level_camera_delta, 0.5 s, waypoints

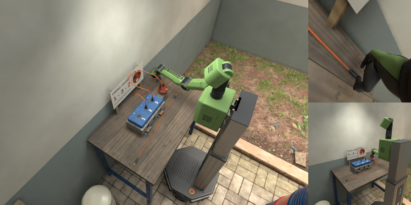R 47 1352 1367, 32 93 18, -79 16 60, 16, tips 17 25 106, 17 69 107, 6 43 74, -10 40 66. Base. Camera 1389, 1 78 62, 100 -1 0

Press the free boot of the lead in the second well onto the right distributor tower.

R502510502501500500501i501500500m500500499r500500500 B500500500
